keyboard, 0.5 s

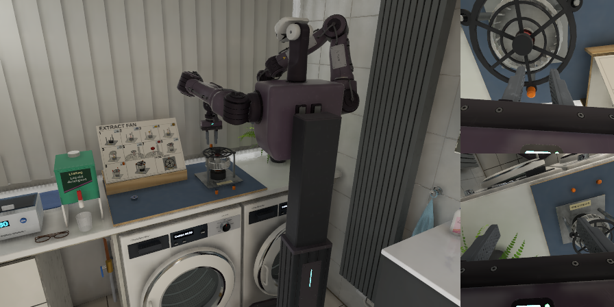R 166 361 1453, 0 100 0, -96 0 -28, 110. L -102 514 1591, 0 100 0, -97 0 -26, 34. Base. Camera 739, 0 34 94, 100 0 0

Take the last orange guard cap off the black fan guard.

R> d1 w1 L> a7 f2 w52
